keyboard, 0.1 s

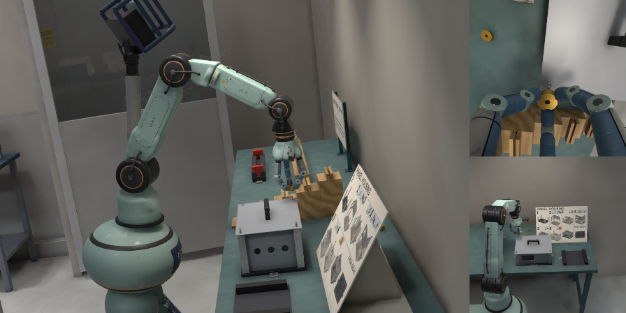R 101 595 1902, 0 100 0, -91 0 42, 19, tips 0 -18 147, 16 9 146, -15 8 146. Base. Camera 1636, -3 24 97, 99 13 0

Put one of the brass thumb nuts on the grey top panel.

> x15
